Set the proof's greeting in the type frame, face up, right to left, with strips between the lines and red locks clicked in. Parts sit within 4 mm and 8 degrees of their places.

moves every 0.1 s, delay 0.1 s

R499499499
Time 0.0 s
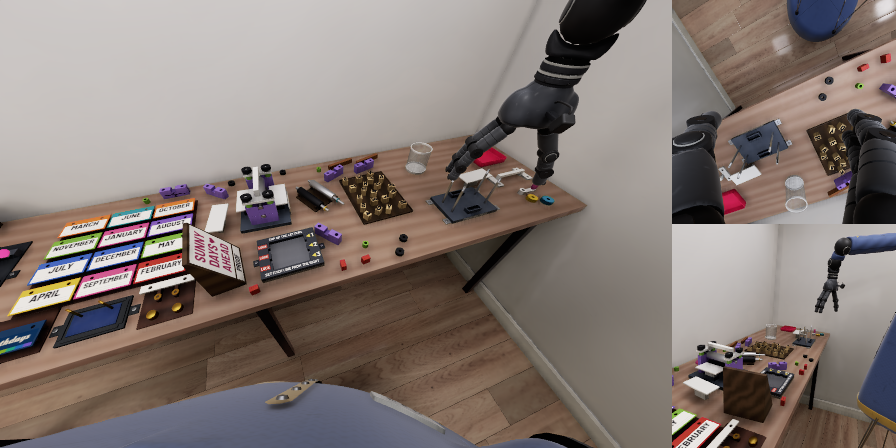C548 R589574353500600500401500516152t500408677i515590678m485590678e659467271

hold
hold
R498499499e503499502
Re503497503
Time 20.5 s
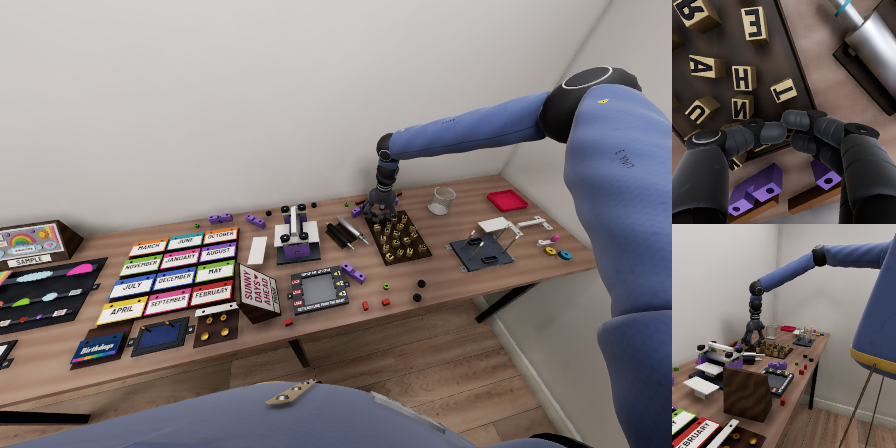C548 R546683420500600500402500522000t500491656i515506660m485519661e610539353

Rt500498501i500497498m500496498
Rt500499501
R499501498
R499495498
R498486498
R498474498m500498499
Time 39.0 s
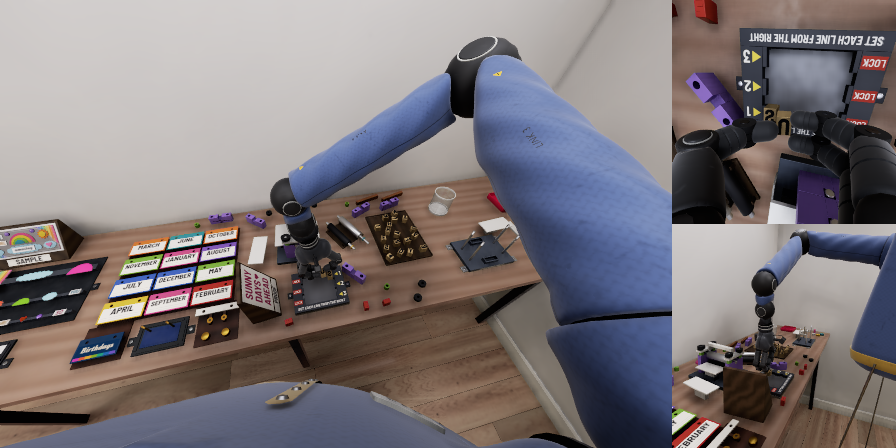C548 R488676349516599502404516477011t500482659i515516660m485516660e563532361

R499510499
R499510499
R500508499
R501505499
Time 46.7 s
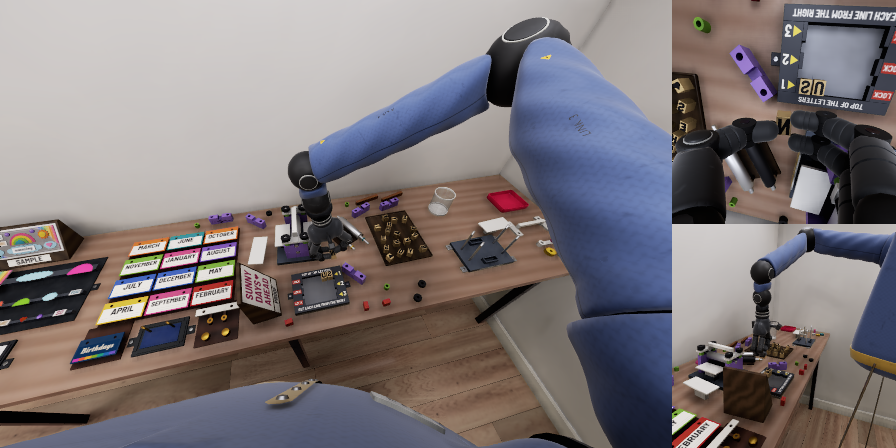C548 R490667355516599504404516476011t500482659i515516660m485516660e571527360

R467514468500502499500e448494501
R478513480500501499500
R490513490
R497509497
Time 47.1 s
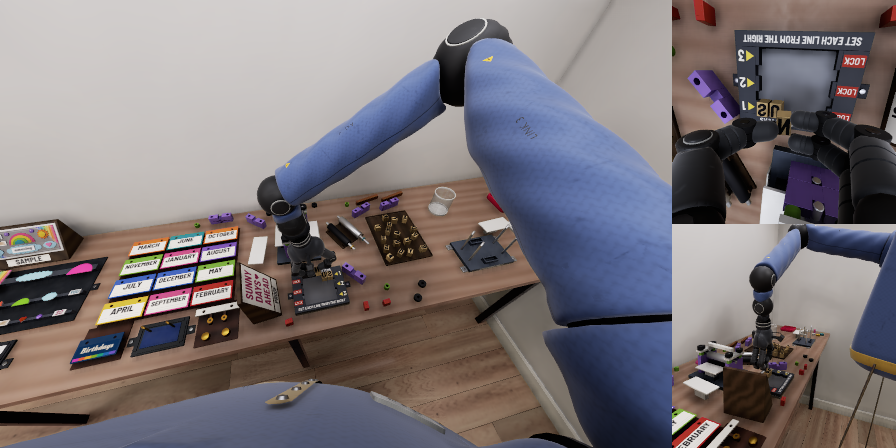C548 R483673347518598504404518477011t500482659i515516660m485516660e555527361

hold
hold
hold
R499503499
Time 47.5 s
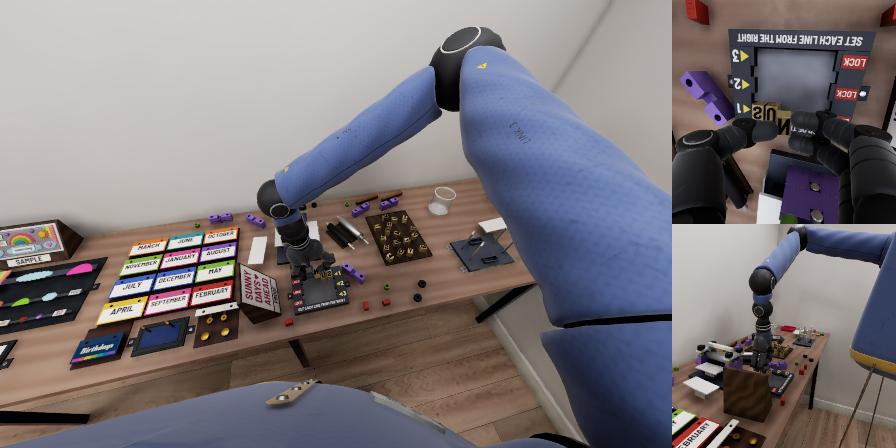C548 R482673347517598504404518477011t500482659i515516660m485516660e555528361

R499509500499501500500
R500511500
R500511500
R500510499
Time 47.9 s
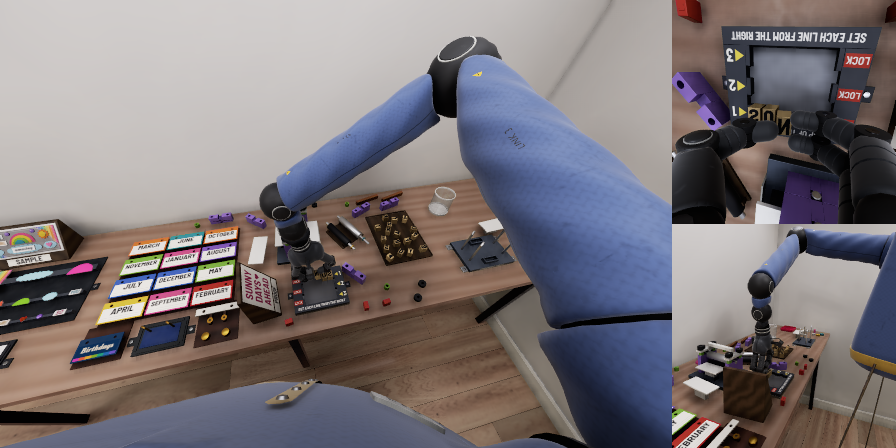C548 R483678348517598503404517478011t500482659i515516660m485516660e555532361

R501509499
R501506500
R502503500
hold
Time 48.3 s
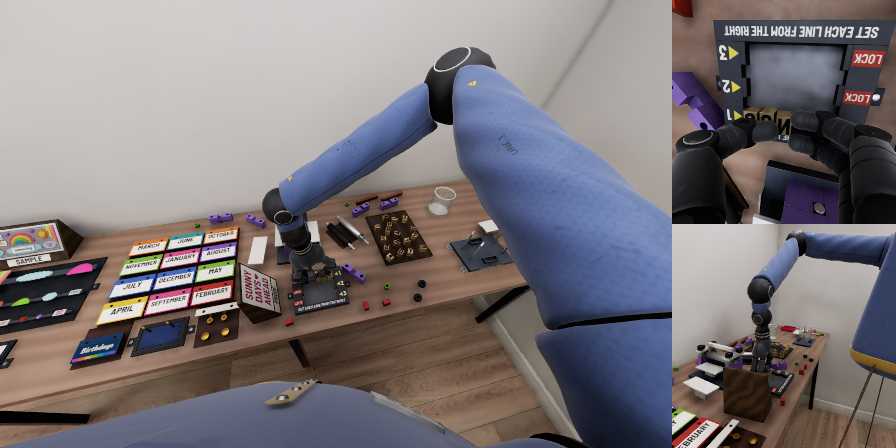C548 R484681348517598503404517478011t500482659i515516660m485516660e555534362

hold
hold
Rt500502499i500499499m500498499
Rt500500501i500499500m500499500
Rt500498500i500502500m500502500
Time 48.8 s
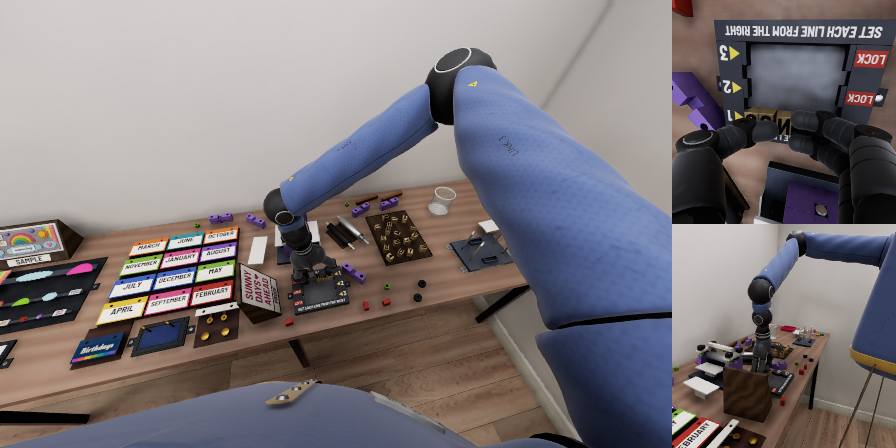C548 R484681348517599503404517478011t500482659i515516660m485516660e555534362

Rt500497500i500503500m500503500
Rm500504500
Rm500502500
hold
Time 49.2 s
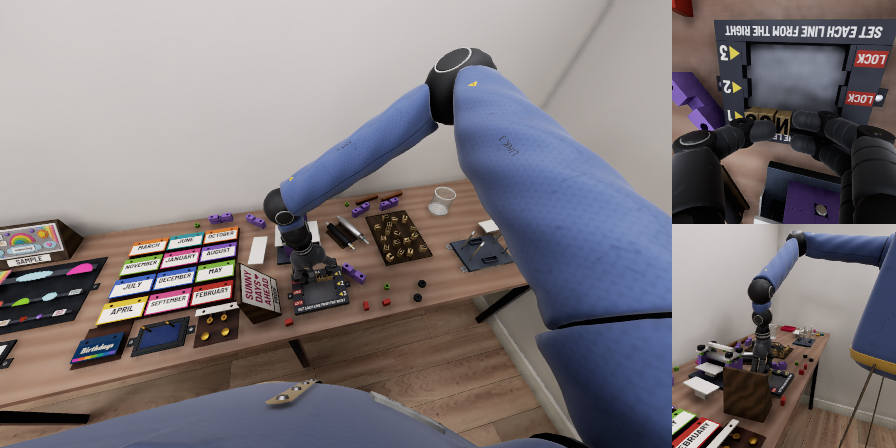C548 R484681348517599503404517478017t500479659i515519660m485519661e555534362

hold
R499495499
R499488499
R505482504500501500500e509484498
R514476512501502501500
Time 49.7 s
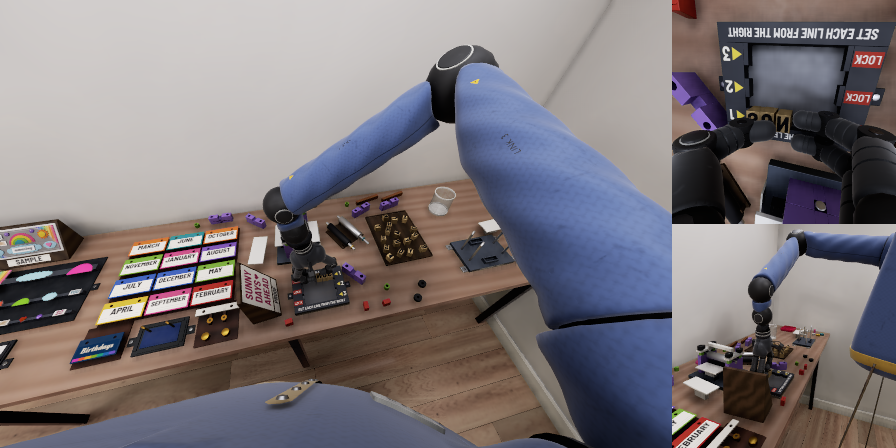C548 R484678348517599503404517478017t500479659i515519660m485519661e557530361

R525477521501504502500
R537483530500507503500
R544488536500508503500
R546490538501509503500e554492490
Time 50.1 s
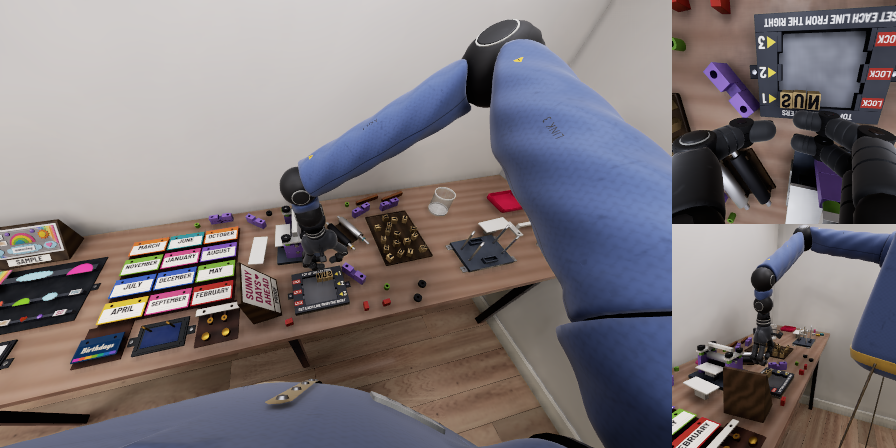C548 R497670360514599503402514486017t500479659i515519660m485519661e578524359

R545492538501509503500e549494489
R544493538500508503500e548497488
R544496538500508503500e544502488
R545499538501509503500e543504487
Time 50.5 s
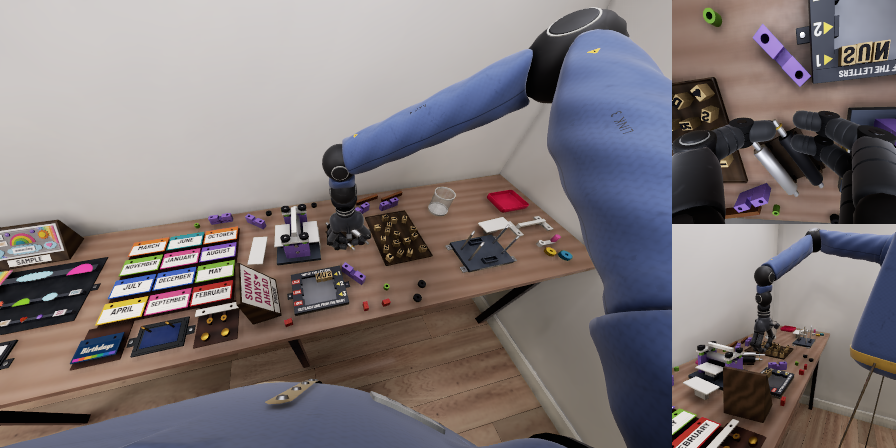C548 R517667377509600501400509499017t500479659i515519660m485519661e599522353

R544501537501508503500e537507488
R545504538501508502500e534509489
R544507537500508502500e528512491
R544509537500508503500e526513491
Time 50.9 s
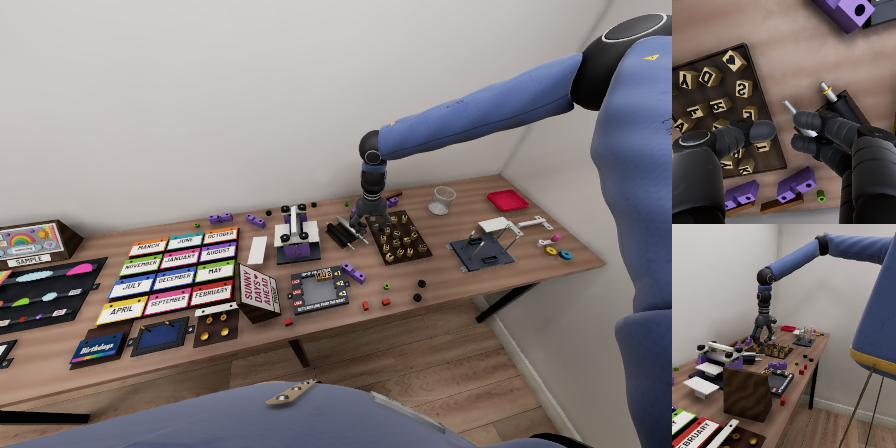C548 R537669394505600500401505512017t500479659i515519660m485519661e614525348

R540510534501508503500e523515492
R536510530501507502500e516515495
R526510522501505501500
R515509514501503500500
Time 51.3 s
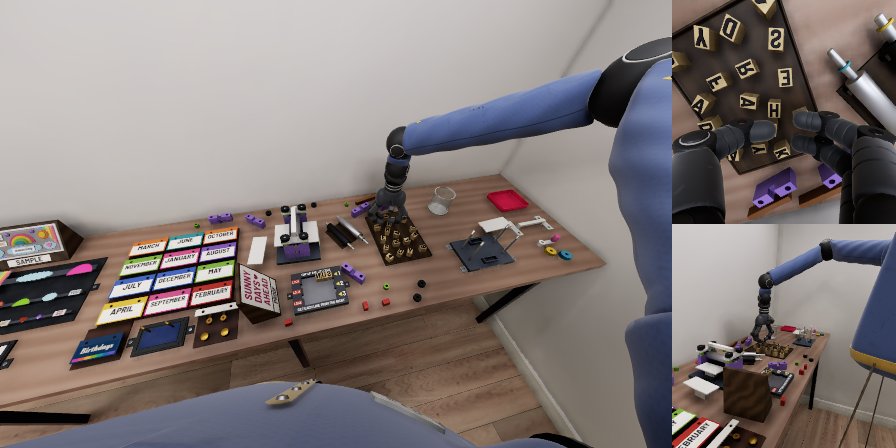C548 R554674409500600499403500523017t500479659i515519660m485519661e621530346

R507506506501502500500
R501502501
hold
hold
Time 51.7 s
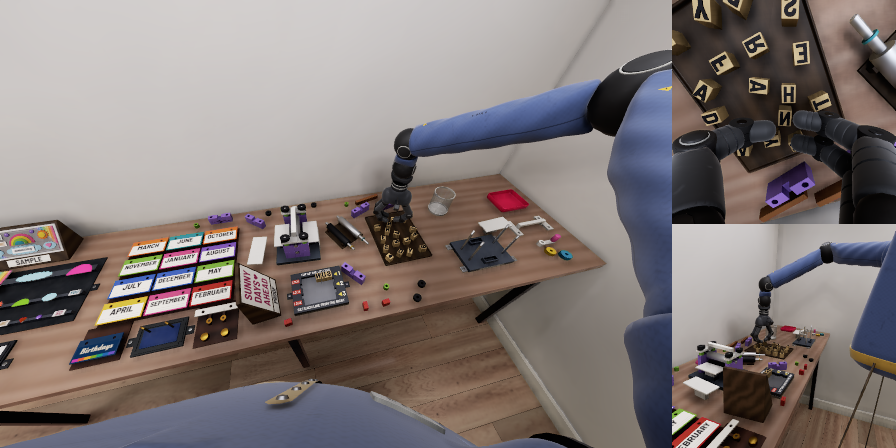C548 R557677412500600500403500525017t500479659i515519660m485519661e622532346

hold
R499503499
R499508499
R498511499
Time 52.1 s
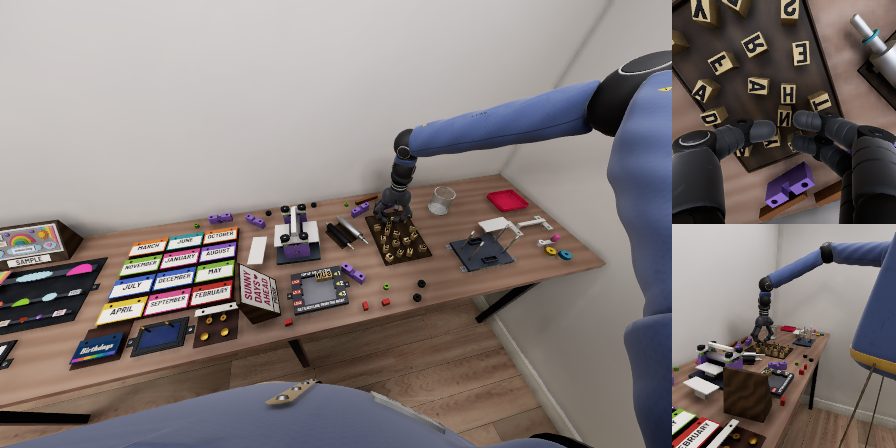C548 R557678412500600500403500525017t500479659i515519660m485519661e622534346

R498510500
R499508499500499500500
R499505499
R498502499
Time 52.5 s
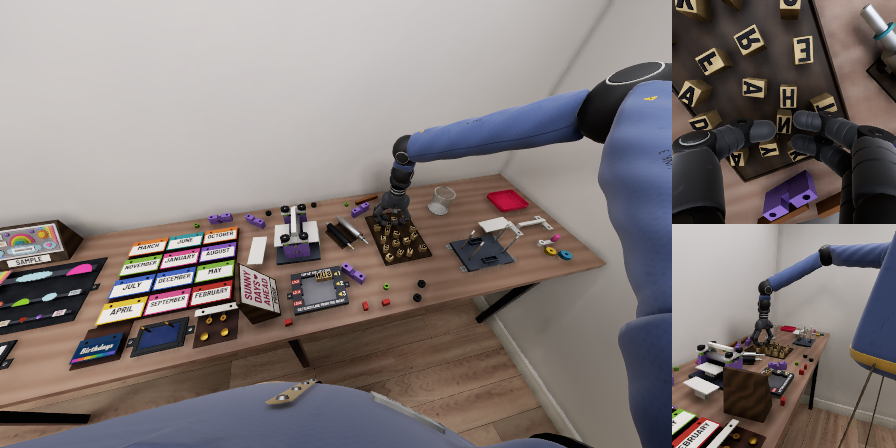C548 R557683412500600500403500524017t500479659i515519660m485519661e621537347

hold
hold
hold
Rt500506500i500495500m500494500
hold
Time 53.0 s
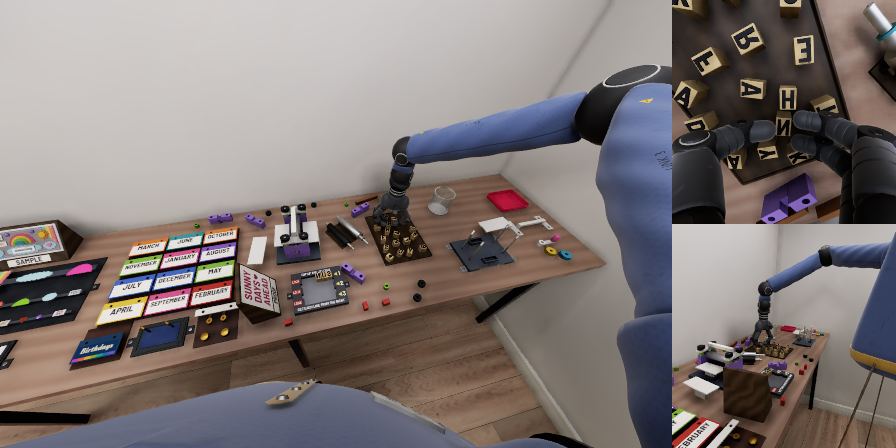C548 R557683412500600500403500524015t500480659i515518660m485518661e621537347

Ri500495500m500494499
Rt500500499i500499500m500499499
Rt500502497i500498498m500497497
Rt500503497
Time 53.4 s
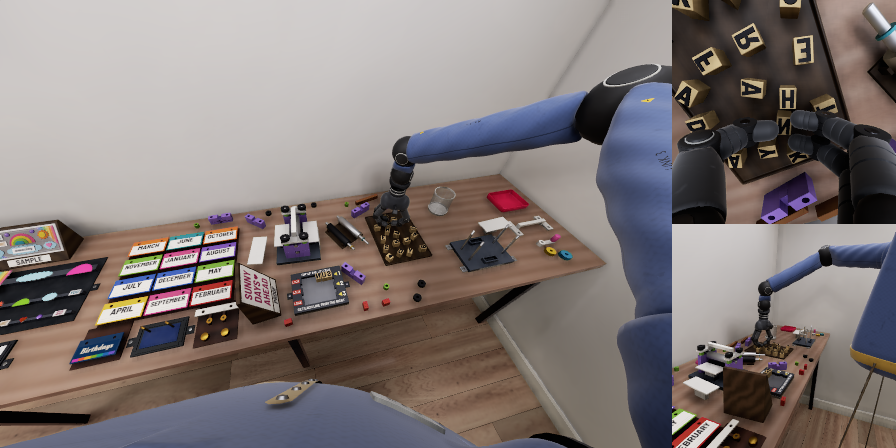C548 R557683413500600500403500524011t500482659i515516661m485516661e621537347

R499495499t500504498i500498499
R499488499m500497499e498492500
R499478498
R498468497i500497499
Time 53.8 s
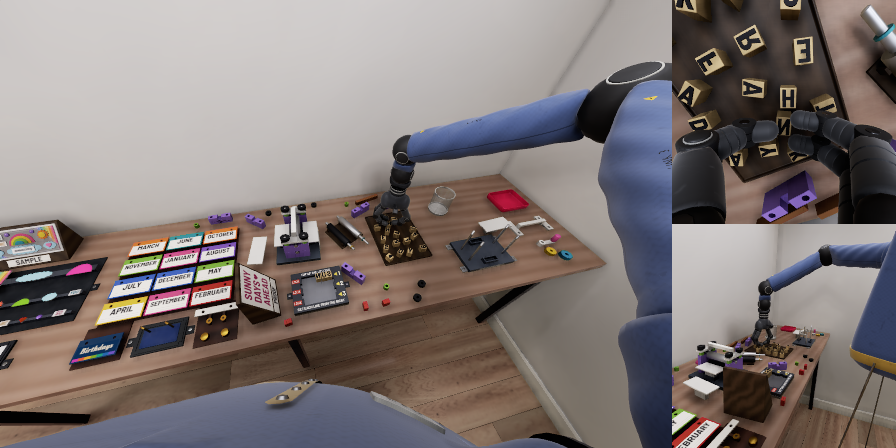C548 R557680412500600500403500524011t500482659i515516660m485516660e621533346

R491467487500498499500
R480475470500496498500
R470484458500494497500e495487500
R465491453500492497500e487488504
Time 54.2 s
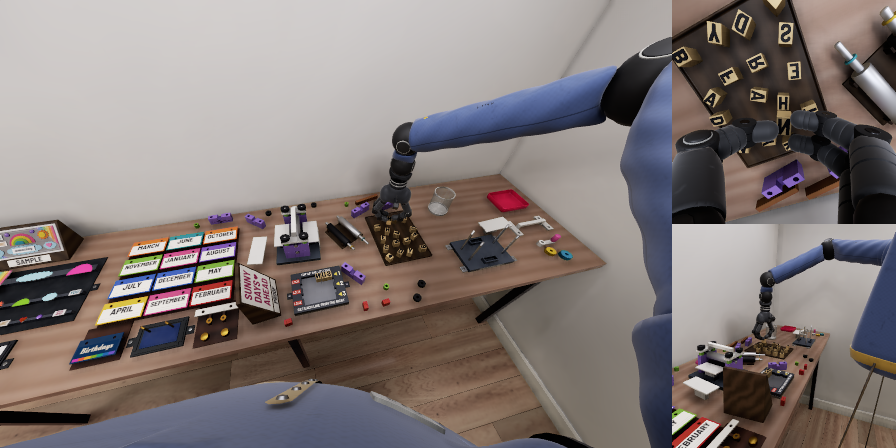C548 R551668403501600501402501520011t500482659i515516660m485516660e622525344

R461494451500492497500e482491507
R459496453499492497500e478496510
R457497454499492497500e470498513
R454498457499492497500e466497514
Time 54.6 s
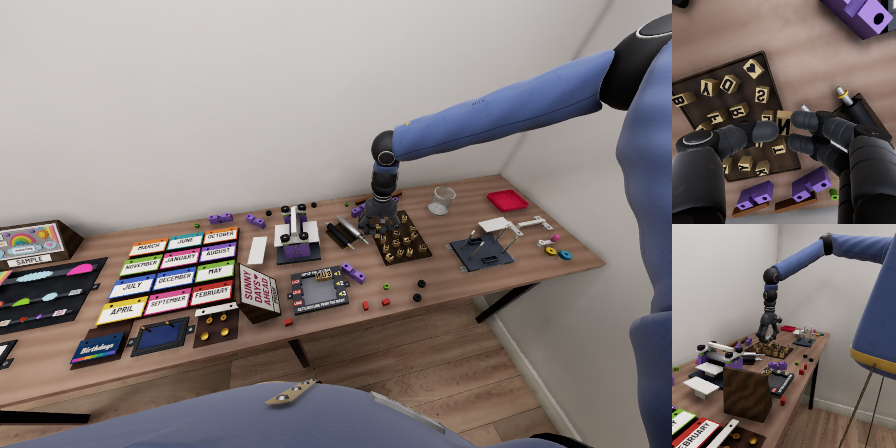C548 R535666382506600502400506508011t500482659i515516660m485516660e612521348

R452499460499492497500e459500516
R451499462499492497500e454502516
R448500464500492497500e449504516
R447502467500492497500e445507515
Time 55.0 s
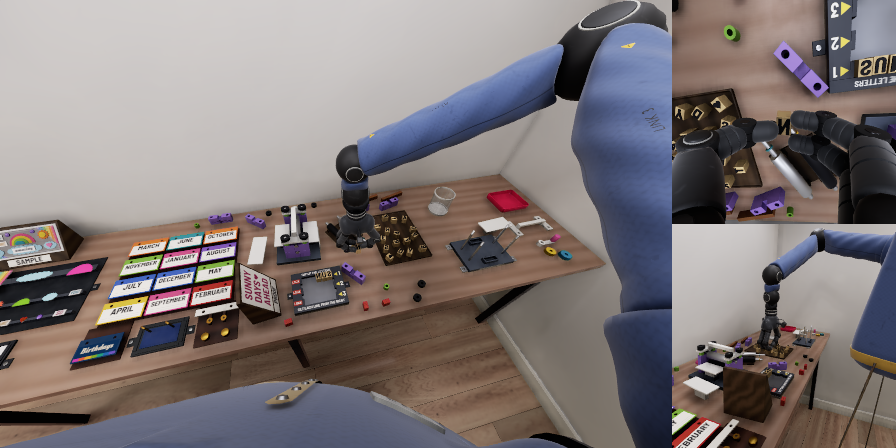C548 R511666363511599503401511494011t500482659i515516660m485516660e591520355

R445503470499492497500e440506513
R444503472498492497500e437507510
R447504476499493497500e441509507
R453507480499494498500e447511504
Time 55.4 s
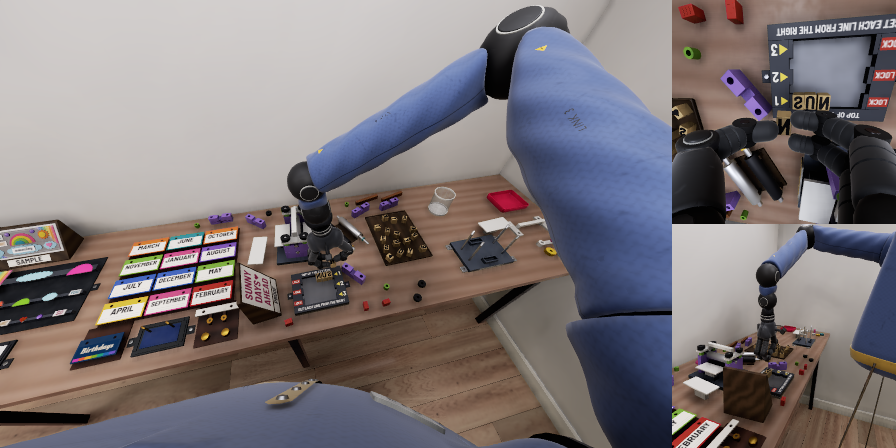C548 R491668352515599503403516483011t500482659i515516660m485516660e563523360

R465510485500495499500e460512502
R481512492500497500500
R493510497500499500500
R499505499
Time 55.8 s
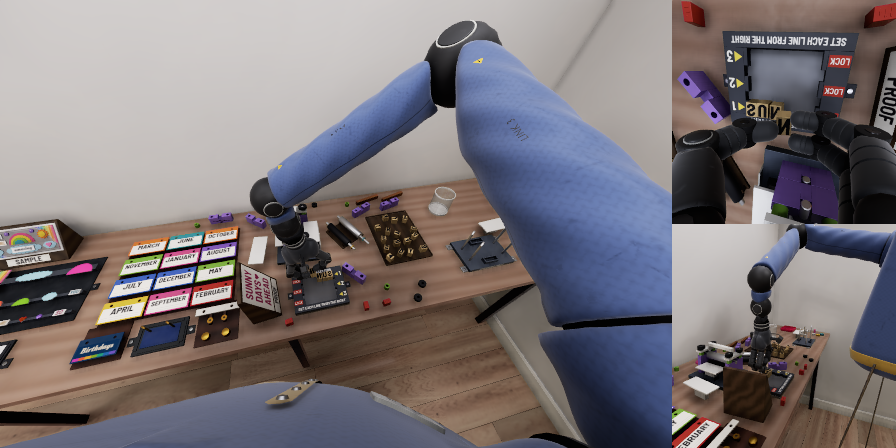C548 R479673347517598504404518477011t500482659i515516660m485516660e551527360

R500500499
hold
hold
R499504499
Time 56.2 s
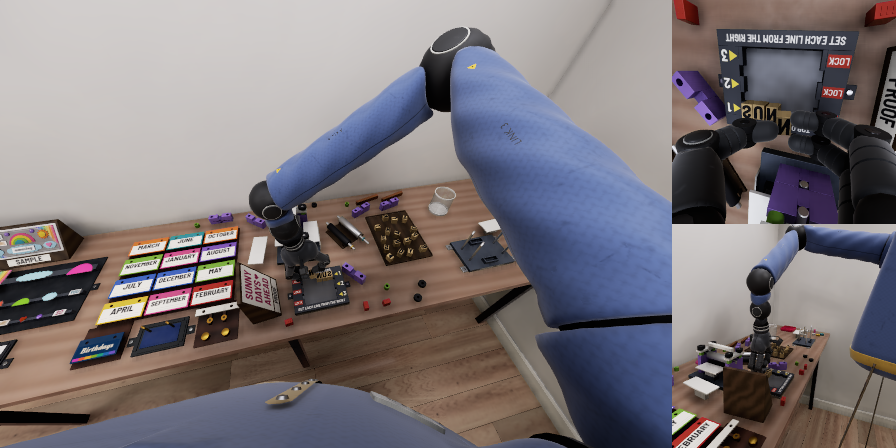C548 R478673346517598504404518477011t500482659i515516660m485516660e551528360

R499509500499500500500
R499511500
R499510500
R500510499
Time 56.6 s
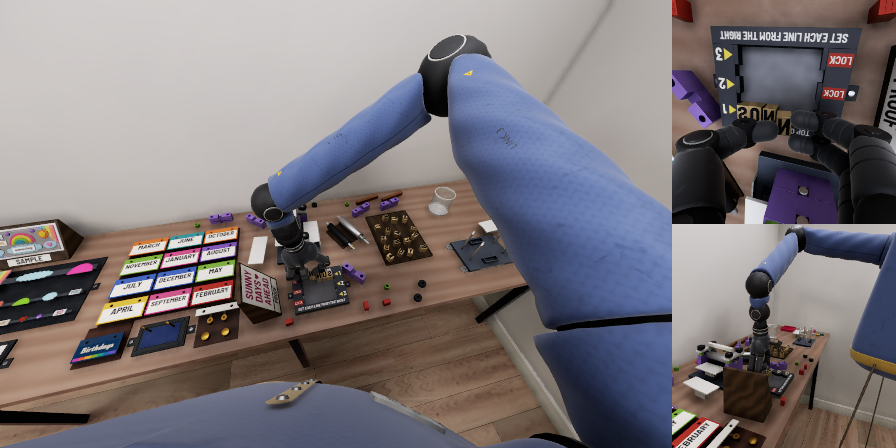C548 R478677347517599503404517477011t500482659i515516660m485516660e550532361

R501509499
R502506499
R502503500
hold
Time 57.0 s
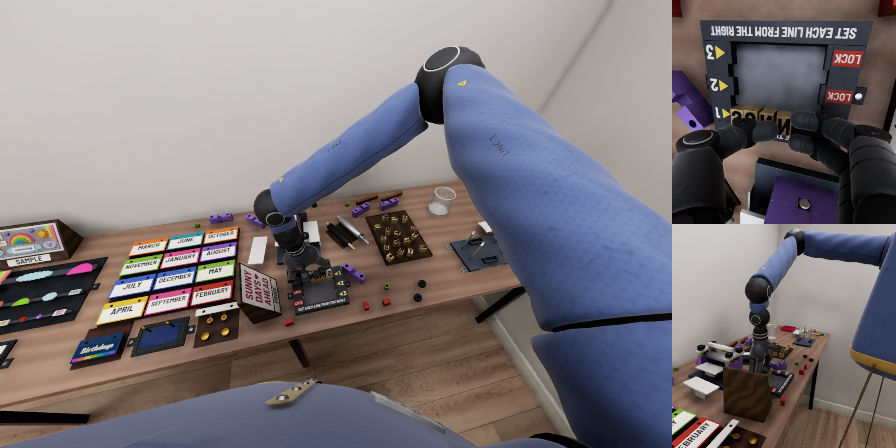C548 R479681347517598503404517477011t500482659i515516660m485516660e551534361

R500500499
hold
hold
Rt500502499m500497499
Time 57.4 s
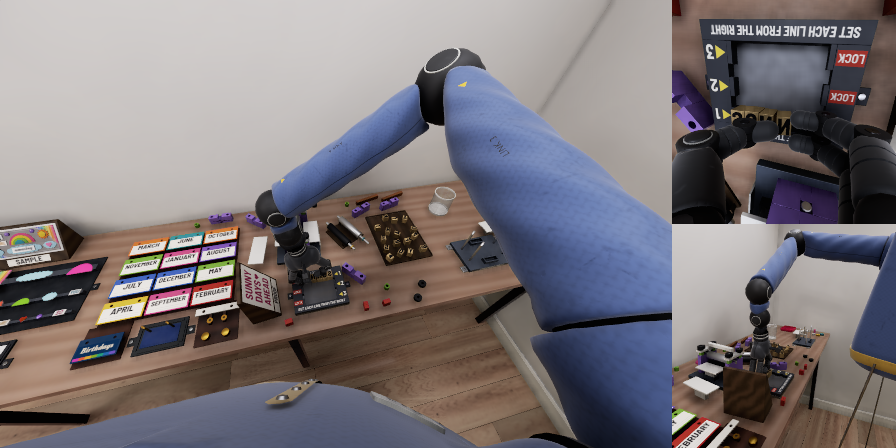C548 R479681347517599503404517477011t500482659i515516660m485516660e551534361

Rt500501500i500499500m500499500
Rt500499500i500501500m500501500
Rt500498500i500503500m500503500
R499499499t500497500
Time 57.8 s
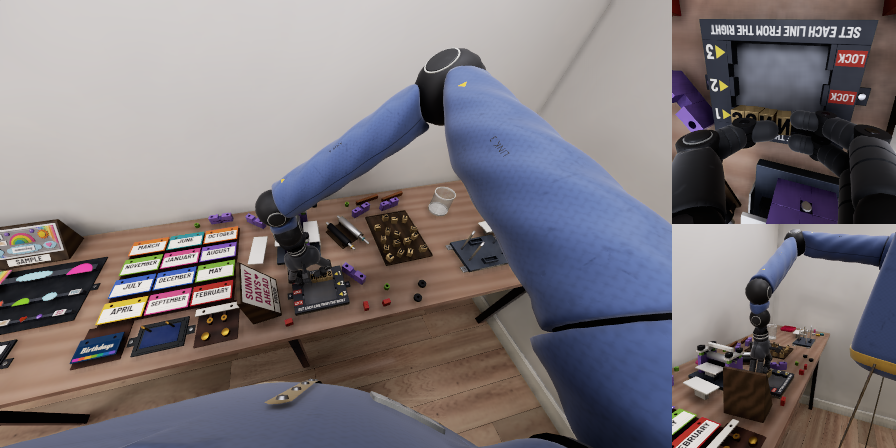C548 R479681347517599503404517477013t500481659i515517660m485517661e551534362

Rm500503500
hold
hold
R499498499
R499492499
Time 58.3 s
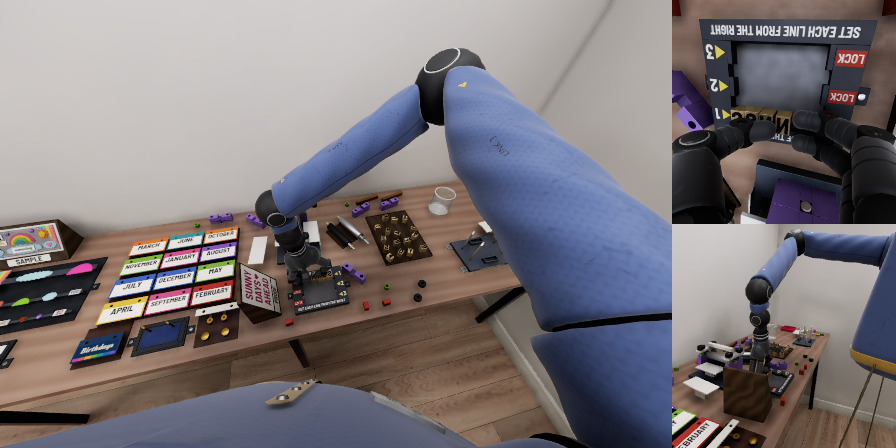C548 R479681347517599503404517477017t500479659i515519660m485520661e551534361

R502485500
R512480503500502501500e518484498
R526480507501505502500
R541487512501507503500
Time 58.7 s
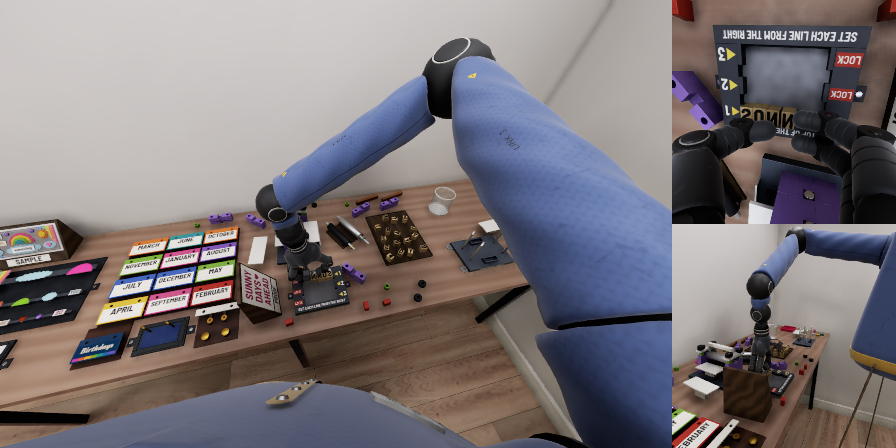C548 R483675348516599503404516479018t500479659i515519660m485520661e559528361

R553493516501508504500
R557496517501509504500e571496491
R557497517501510504500e571494486
R556498516501510504500e569498483
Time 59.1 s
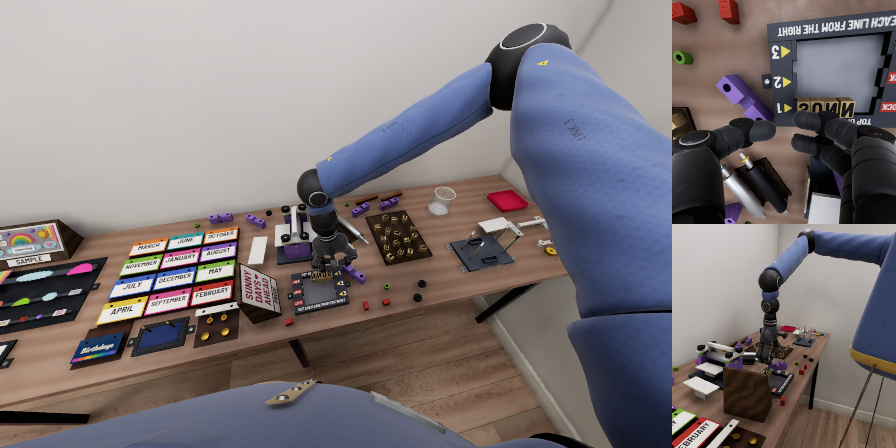C548 R505672355510599503401511492018t500479659i515519660m485520661e589526357

R557498516501510504500e570502479
R555498517500509504500e566501476
R557501517500510504500e565503472
R555500517500510504500e561504470
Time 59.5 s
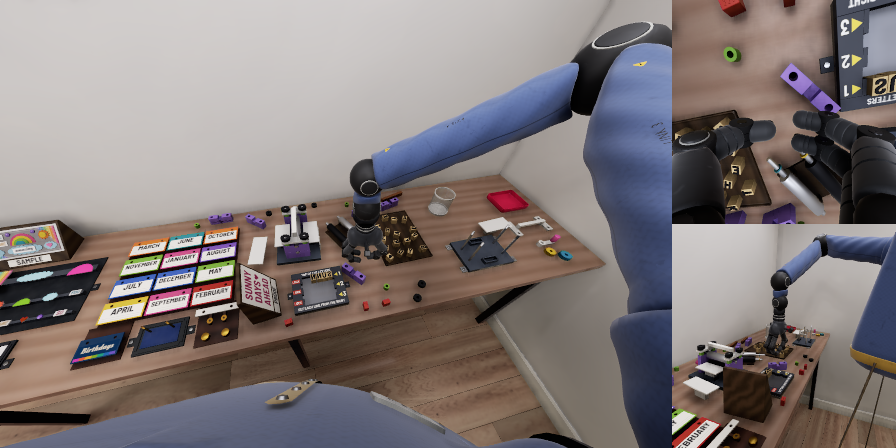C548 R531672364504600502400504507018t500479659i515519660m485520661e619525346

R556501517500509504500e558505468
R555502516500509504500e553506467
R555503517500510504500e552510465
R549503515500509503500e548524467
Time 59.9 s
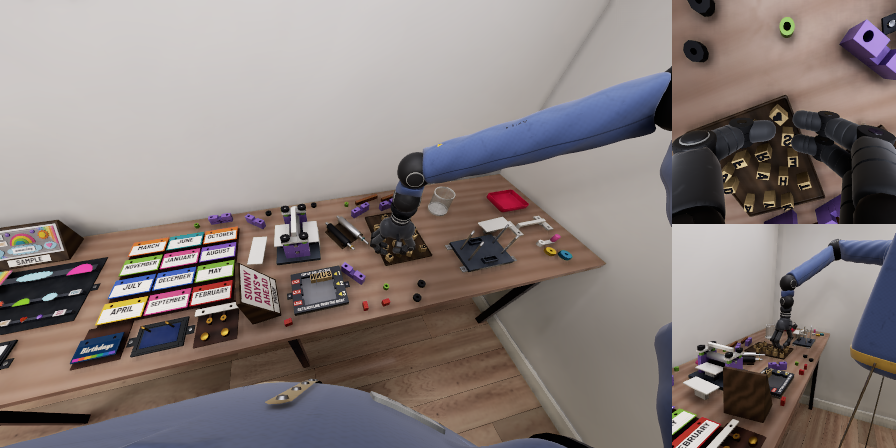C548 R556673372497600502403497522018t500479659i515519660m485520661e643528332

R541504512500507502500e540523471
R527506508501505502500
R515506505
R504503501500501500500
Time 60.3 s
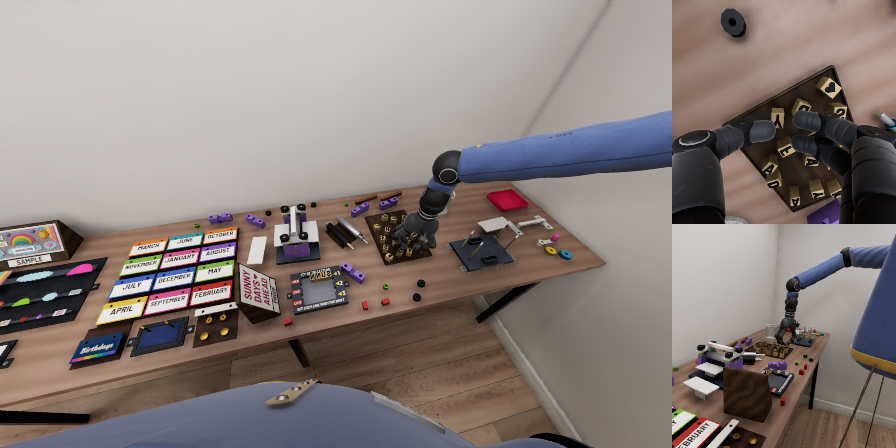C548 R571676377493600502405493532018t500479659i515519660m485520661e654535323

hold
hold
R499501500500494498500
R499505500500489496500
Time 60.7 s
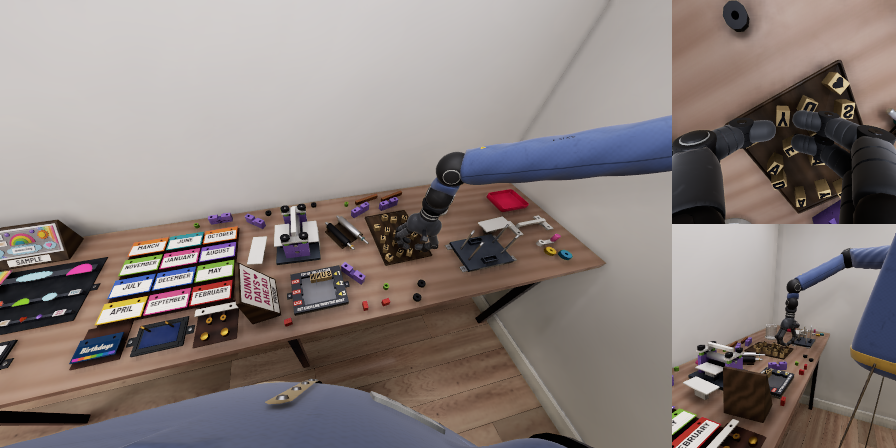C548 R572677377493600502405493531018t500479659i515519660m485520661e654535324

R498508501499485495500e492513510
R497510501499484495500e492518510
R498510500499490497500
R499507499500496498500
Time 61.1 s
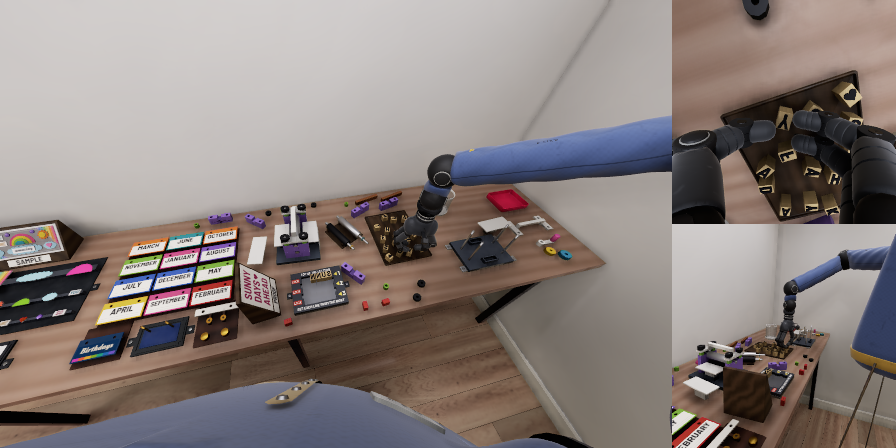C548 R572682378500600500400500509018t500479659i515519660m485520661e650539328

hold
hold
R499500499i500502501
Ri500502502
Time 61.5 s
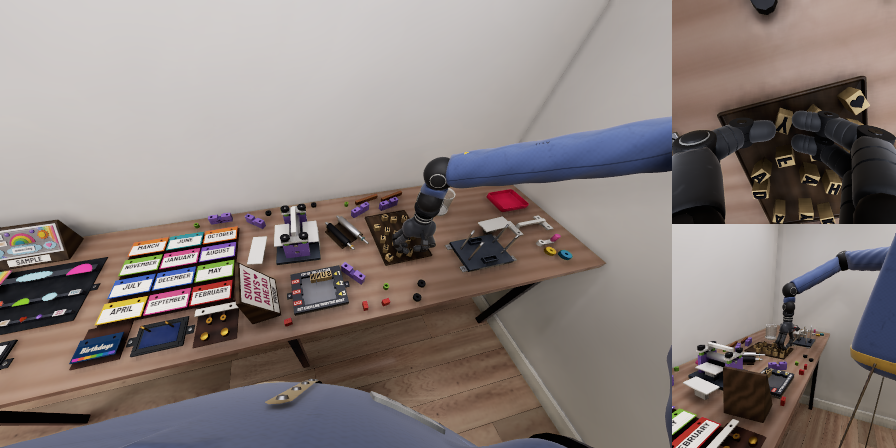C548 R572682378501600500400501508017t500479659i515518659m485520661e650540328

R499499500
R499495500
R498492499i500503502
R497494499i500501501
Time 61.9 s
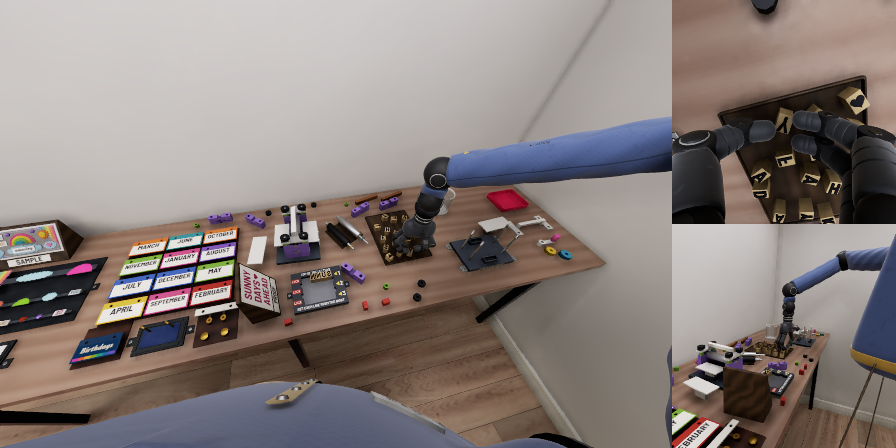C548 R572681378501600500400501508018t500479659i515519661m485520661e650539328

R496497500i500500499
R497501500
R498503499
R499503499
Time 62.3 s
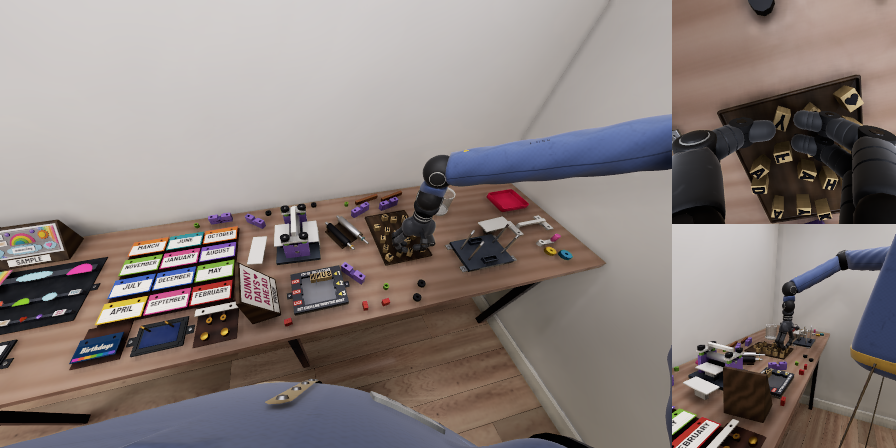C548 R572681378501600500400501508018t500479659i515520660m485520661e649539328

R499502499
R499501499
hold
hold
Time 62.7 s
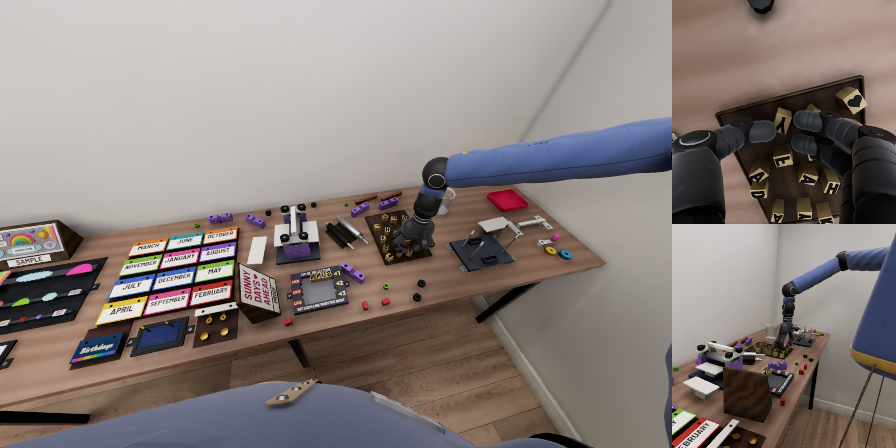C548 R572682378501600500400501508017t500480658i515520660m485520661e649540329

Rt500504500i500495500m500494499
hold
Rt500503501
Rt500502501i500501500m500495500
Rt500502501m500496500
